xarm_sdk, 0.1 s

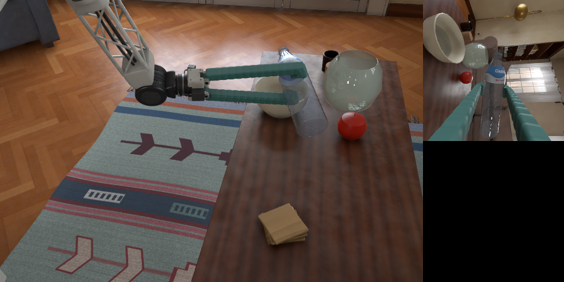R 779 858 257, 95 30 -8, 13 -14 98, 78. Camera 807 -76 878, -22 71 -67, 97 25 -5
arm.set_servo_cartesian([779.0, 858.4, 257.0, 94.5, -10.0, 106.6])
arm.set_gripper_position(349)

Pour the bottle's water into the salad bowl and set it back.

arm.set_servo_cartesian([762.2, 822.6, 255.4, 95.1, -23.4, 102.9])
arm.set_gripper_position(311)
